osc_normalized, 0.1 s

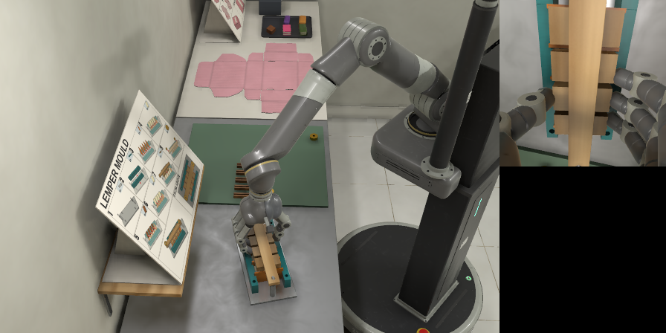R 211 591 82, 0 0 -100, 57 82 0, 63, tips 0 -45 176, 30 41 178, 0 41 178, -30 41 178. Base. Camera -472 1307 1269, 52 -52 -68, -72 -70 -2

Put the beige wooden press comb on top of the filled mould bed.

[-0.001, -0.002, -0.014, 0.000, 0.000, 0.000, 0.37, 0.000, 0.000, 0.000, 0.000, 0.000, 0.000, 0.000, 0.000, 0.000, 0.000, 0.000, 0.000, 0.000, 0.000, 0.000]
